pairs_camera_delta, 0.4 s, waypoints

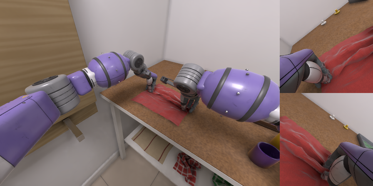R 204 67 512, 0 81 58, 70 -42 58, 0, tips 16 40 122, 22 51 125, 5 47 125, -13 47 121. L 58 -16 628, 1 81 59, -70 43 -58, 0, tips 15 -48 124, 22 -51 126, 6 -50 125, -13 -47 122. Base. Head 17 35. Camera 366, 0 -82 -58

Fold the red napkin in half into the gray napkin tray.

R: position x=+0 y=-2 z=-1 rotation rx=-0.1 ry=-0.1 rz=+0.0 thumb thumb_x=+4 thumb_y=+33 thumb_z=-17 index index_x=-3 index_y=-22 index_z=-11 middle middle_x=+0 middle_y=-12 middle_z=-7 ring ring_x=+0 ring_y=+1 ring_z=+0 | L: position x=+0 y=-2 z=-1 rotation rx=-0.1 ry=-0.1 rz=+0.2 thumb thumb_x=+6 thumb_y=-39 thumb_z=-23 index index_x=-4 index_y=+24 index_z=-12 middle middle_x=-1 middle_y=+11 middle_z=-6 ring ring_x=+0 ring_y=+0 ring_z=+0 | base forward=+0 left=+0 turn_left=+0.0
